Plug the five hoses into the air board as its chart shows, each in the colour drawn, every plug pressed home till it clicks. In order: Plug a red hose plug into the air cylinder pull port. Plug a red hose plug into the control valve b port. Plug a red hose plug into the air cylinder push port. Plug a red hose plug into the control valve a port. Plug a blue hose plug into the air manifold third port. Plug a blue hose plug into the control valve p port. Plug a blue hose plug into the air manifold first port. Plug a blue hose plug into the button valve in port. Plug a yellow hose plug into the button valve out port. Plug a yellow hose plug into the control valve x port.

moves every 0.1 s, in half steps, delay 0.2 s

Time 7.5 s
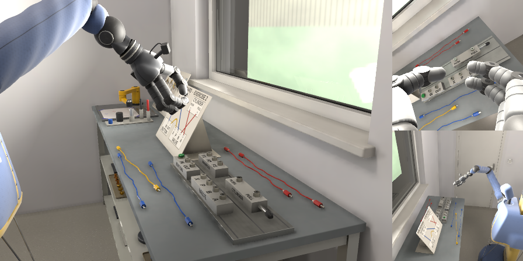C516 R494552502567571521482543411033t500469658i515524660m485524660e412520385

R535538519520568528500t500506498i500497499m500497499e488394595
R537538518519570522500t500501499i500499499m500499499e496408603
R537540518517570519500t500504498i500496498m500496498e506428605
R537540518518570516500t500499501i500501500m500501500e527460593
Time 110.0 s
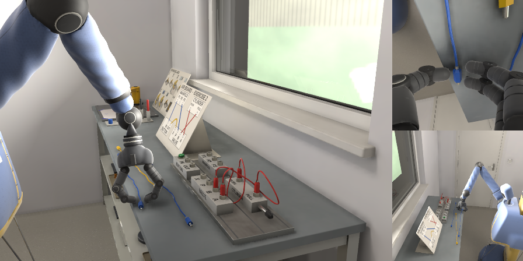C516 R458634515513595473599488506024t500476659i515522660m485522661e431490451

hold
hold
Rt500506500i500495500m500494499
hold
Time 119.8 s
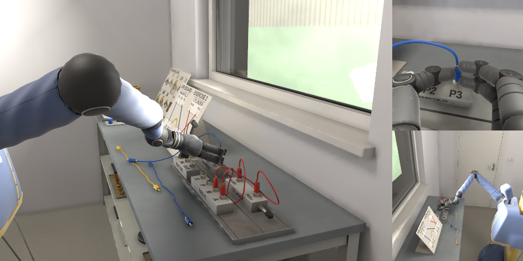C516 R522613569582539543545504411004t500485660i515510662m485513661e449529430

R498510501502500499500
R498512501
R499514503
R499514503497500499500
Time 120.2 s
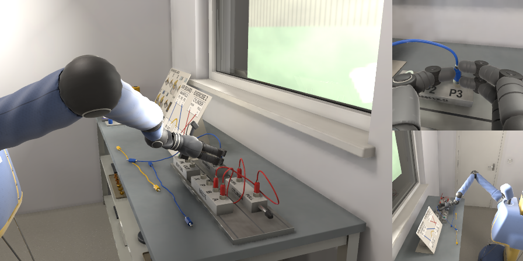C516 R522614569582538543544505411004t500485660i515510662m485513661e449530430

R499516503
hold
R498512501
R498514501
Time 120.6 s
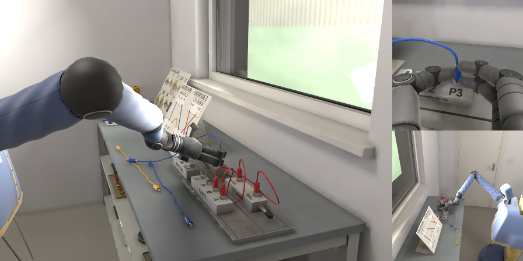C516 R522615569582538542544504410004t500485660i515510662m485513661e450531431

hold
R498516501
R499518503
R499518503500500500500
R498498501
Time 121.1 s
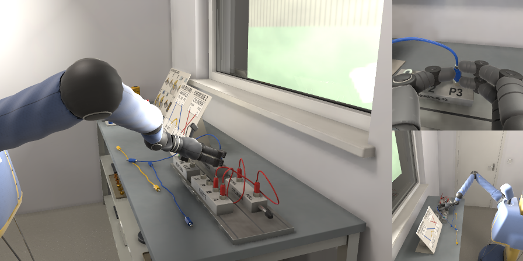C516 R522615569582537543544504410004t500485660i515510662m485513661e450531430

hold
hold
hold
hold
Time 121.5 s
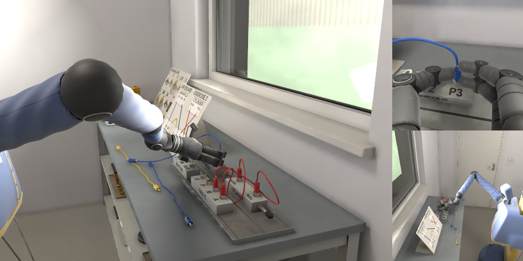C516 R522615569582537543544505410004t500485660i515510662m485513661e450531430

R499496503i500484489m500481490
R499494503t500515490i500490492m500487493
R499490503t500504496i500500496m500497497
R496484502t500497499i500507498m500504499
R487478495t500496499i500508499m500505499
R473478488t500495499
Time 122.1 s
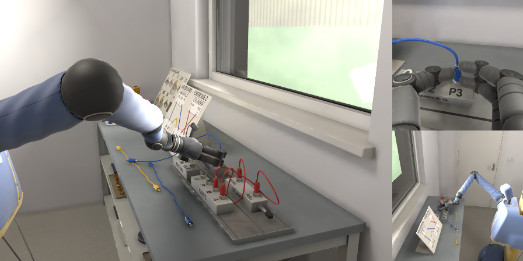C516 R522615569582538543544505410005t500485659i515511660m485514661e450531430

R460474481t500497500m500502500
R448466478499500503500t500499500i500501500e476468480
R434460480497504512500
R419456486494510525500t500501500
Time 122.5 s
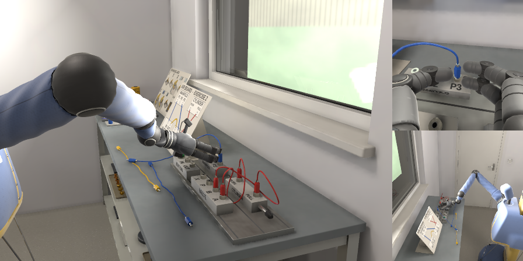C516 R516609565582537543544505411015t500480658i515518660m485518660e447528427

R413464502491516537500e468396570
R415476521488520545500e473396596
R418488542487522548500e481412612
R423498553487524550500
